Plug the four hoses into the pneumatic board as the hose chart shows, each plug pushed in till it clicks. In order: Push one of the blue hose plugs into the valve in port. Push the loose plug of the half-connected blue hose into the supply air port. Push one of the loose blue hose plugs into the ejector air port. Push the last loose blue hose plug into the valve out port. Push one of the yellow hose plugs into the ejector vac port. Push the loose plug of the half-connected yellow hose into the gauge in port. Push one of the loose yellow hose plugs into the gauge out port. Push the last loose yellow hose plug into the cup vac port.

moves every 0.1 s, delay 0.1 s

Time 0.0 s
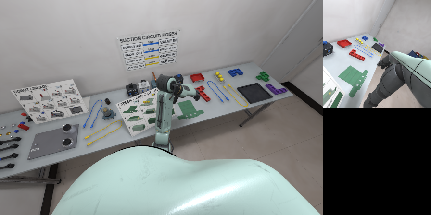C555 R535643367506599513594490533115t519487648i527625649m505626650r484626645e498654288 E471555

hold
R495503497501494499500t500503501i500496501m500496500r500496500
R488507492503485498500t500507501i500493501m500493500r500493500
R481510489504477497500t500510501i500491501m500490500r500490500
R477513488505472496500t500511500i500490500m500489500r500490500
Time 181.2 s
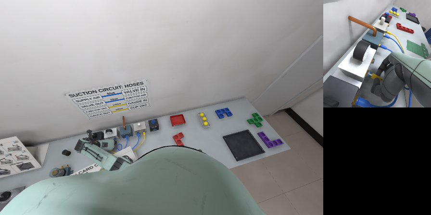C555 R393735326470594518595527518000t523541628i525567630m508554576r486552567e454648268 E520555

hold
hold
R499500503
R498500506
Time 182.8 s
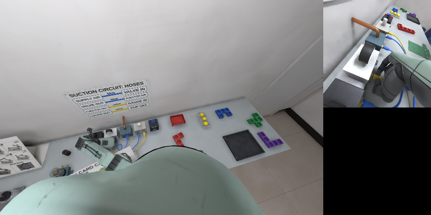C554 R392735330470594519595526518000t520542627i525568631m508554576r486552567e452646271 E520555

R500500498
R500500497
R500500497
hold
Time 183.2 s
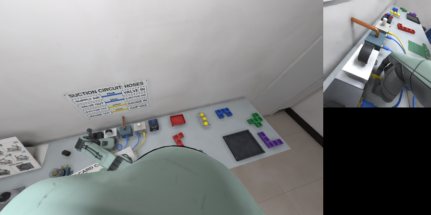C555 R392735328470593519595527518000t521542628i525567631m508554576r486552567e453647269 E520555

R501500498
hold
hold
hold
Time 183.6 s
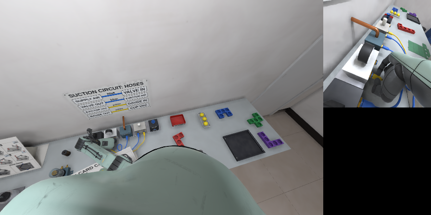C555 R392735328470594519595527518000t521542628i526567631m508554576r486552567e453647269 E520555

R500500499t502516492i502484490
Rt501506497i501494497
Rt500499500i499500500
Ri499500500
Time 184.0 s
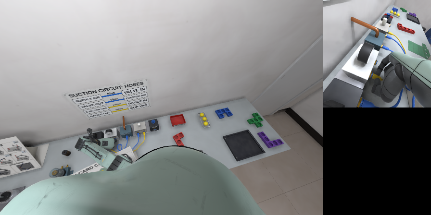C555 R392734328470594519595527518000t521542628i526568631m508554576r486552567e453647270 E520555

Rt500499500i499500500
Rt500499500i500500499
Rt500497500i500503499
Rt500492501i499509499m500499504r500499504
Rt501493501i499509500m500500507r500498506
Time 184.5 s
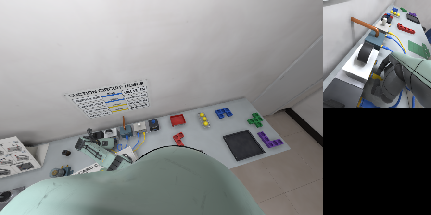C555 R392735328470594519595527518005t521538628i525571630m508554576r486552567e453647269 E520555

Rt501497500m500500507r500499507
Rt501501500i499501500m499500507r500499507
Rt500502500i499499500m499499506r500499506
Rm500499505r500499505
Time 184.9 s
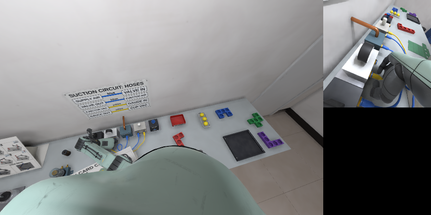C555 R392735328470594519595527518012t522534628i524579630m508553585r487549576e453647269 E520555

Rt500501500i500499500m500500502
Rm500500502
R501499500m500500501
R503489498
R506478495t500498500i500502500
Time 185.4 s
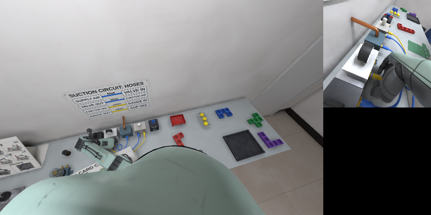C555 R392734328470594519595527518010t522535629i523578631m508552589r487549580e453647269 E520555

R504468494
R500463495500499500500t500498500
R497459496502495498500
R497458498504490497500
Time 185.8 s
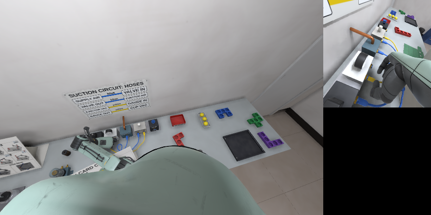C555 R393721326470593518594527519013t522534629i523580631m508553589r487549580e458651266 E520555

R501461500506483495500
R504466502508477494500
R506467503509474493500
R506467503510473493500
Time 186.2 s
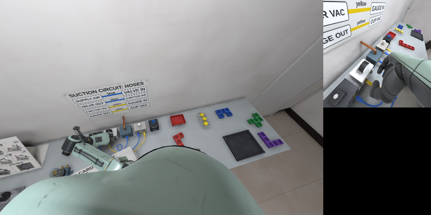C555 R394704326471594519588518543013t522533629i523580631m508553589r487549580e463654262 E520555

R506467503510473493500
R505467503509473493500
R505467503509473493500
R506467503509473494500
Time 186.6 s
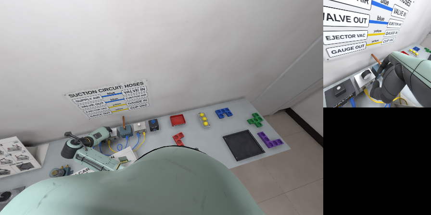C555 R397690327473594520564502577013t522533629i523580631m508553589r487549580e472659257 E520555

R507467504509473494500
R507467504509473494500
R506467504508474494500
R505470503508476494500
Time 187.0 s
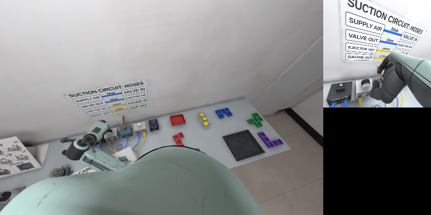C555 R399675328474594521528486595013t522533629i523580631m508553589r487549580e481662253 E520555

R504476503507480496500
R503482502505485497500
R502490501502492499500
hold
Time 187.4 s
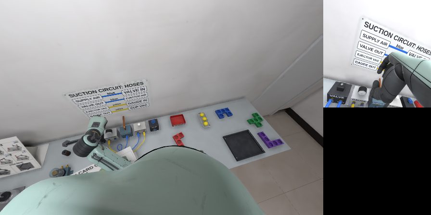C555 R401664330474594522497476597013t522533629i523580631m508553589r487549580e486663253 E520555

hold
hold
B498500499
B493500496
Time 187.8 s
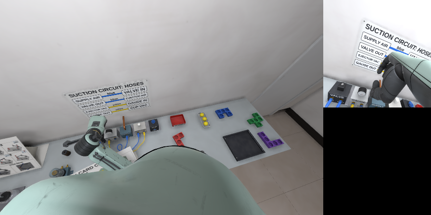C555 R401664330473594522495476597013t522533629i523580631m508553589r487549580e487663252 E520555

B486500490
B478500485
B470501481
B463501476
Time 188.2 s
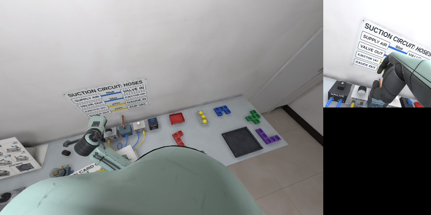C555 R401664329473594522495476597013t522533629i523580631m508553589r487549580e487663252 E520555

B457501474
B452501470
B448502467
B444502464
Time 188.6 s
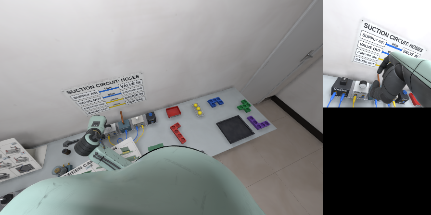C555 R401664329473594522495476597013t522533629i523580631m508553589r487549580e487663252 E520555

R500500500 B440502463
B438502462
B438502461
B438502461
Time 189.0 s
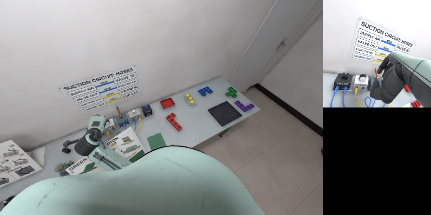C555 R401664330473594522495476597013t522533629i523580631m508553589r487549580e487663252 E520555

B439502461
B441502462
R500500500 B444502464
B447502467
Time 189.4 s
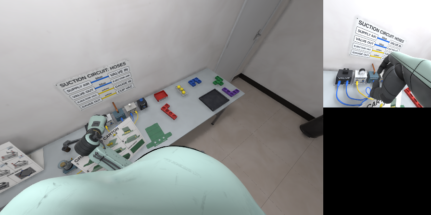C555 R401664330473594522495476597013t522533629i523580631m508553589r487549580e487663253 E520555

B452502470
B457501474
B464501479
B471501481
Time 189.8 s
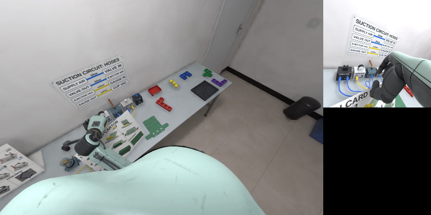C554 R402663330473594522495476597013t522533629i523580631m508553589r487549580e487663253 E520555

R500500501 B478501486
B485501492
B493501496
B499501501
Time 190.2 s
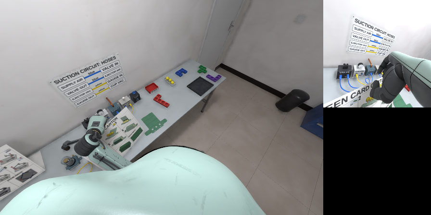C554 R401663330473594522495476597013t522533629i523580631m508553589r487549580e487663253 E520555

B502501506
B503501513
B504501519
B506501525
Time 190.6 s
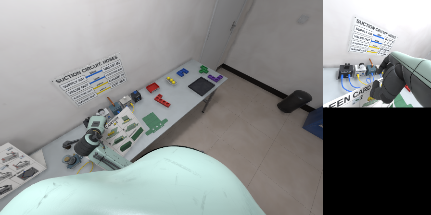C555 R401663329473594522495476597013t522533629i523580631m508553589r487549580e487663252 E520555

R499500499 B507501531
B508501537
B509501542
R500500500 B510501546
